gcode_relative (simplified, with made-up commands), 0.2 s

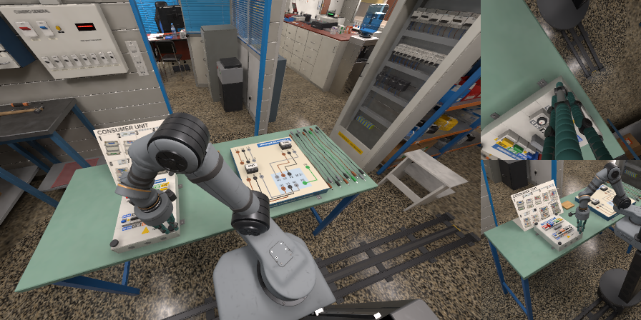R 335 334 74, 0 0 -100, -99 -11 0, 24. Base. Camera 16 145 737, 65 -21 -73, -30 -95 0

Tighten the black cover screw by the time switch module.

G91 G1 X0.0 Y0.0 Z0.0 A0.2 B0.4 C-21.7 S11.4
